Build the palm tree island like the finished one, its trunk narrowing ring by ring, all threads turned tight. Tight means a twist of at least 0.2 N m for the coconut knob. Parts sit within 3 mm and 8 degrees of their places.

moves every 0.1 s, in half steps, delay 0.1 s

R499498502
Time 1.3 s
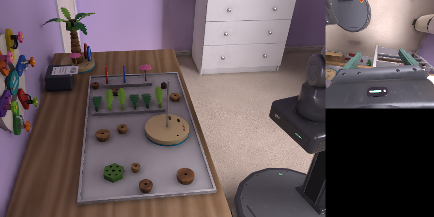C535 R638641411500600500536500407110e652540492

B504498497
R499500502 B513492488
B526484476
B538477465
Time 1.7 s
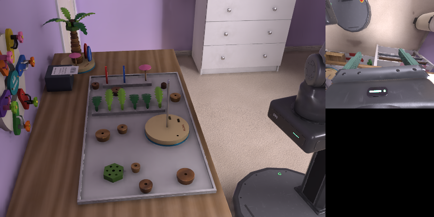C535 R633641412500600500534500406110e649540492

B547472458
B550469454
B550469453
B546471457
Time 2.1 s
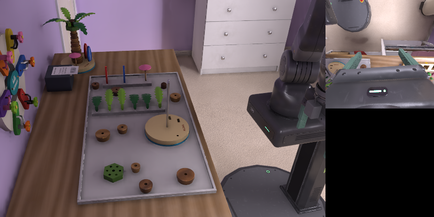C535 R595641422500600500521500402110e624540499

B539476464
B528483473
B515491485
hold
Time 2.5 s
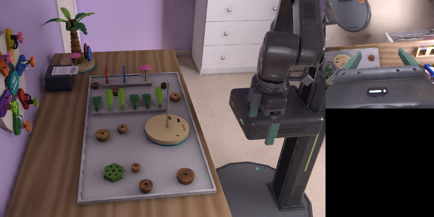C535 R567641433500600500512500401110e602540507

hold
hold
hold
hold
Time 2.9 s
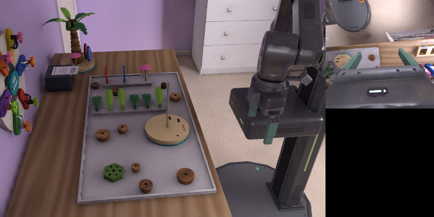C535 R568641433500600500512500401110e601540508

hold
hold
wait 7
R500498504
hold
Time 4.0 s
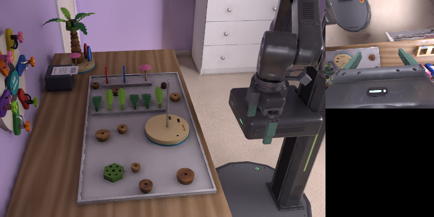C535 R567641433500600500512500401110e601540508

hold
hold
R490510506499506497463
R478524516499512493500
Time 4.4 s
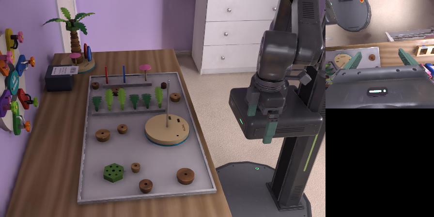C535 R567641433500600500511500401110e601540508

R461544527501526485500
R445560537500538478500
R434572540497550471500
R430576543493556467500
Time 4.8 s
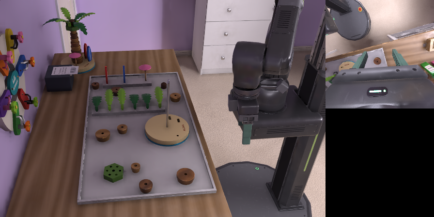C535 R558652439513599499489500401073e595541505

R430578540489562465500
R431578536486564466500
R431578532483564468500
R430578531478564473500
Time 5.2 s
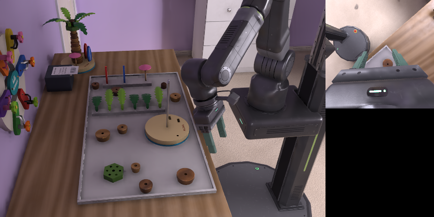C535 R543669447533592479446500416073e578547500

R428580530474562475500
R427580527473558479500
R433578521475550483500
R442572515479542489500
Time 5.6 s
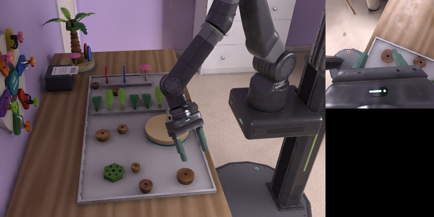C535 R528686453532579448415500447073e556557500

R463554506485530494500
R485534499490516497500
R497514496496506498500
hold
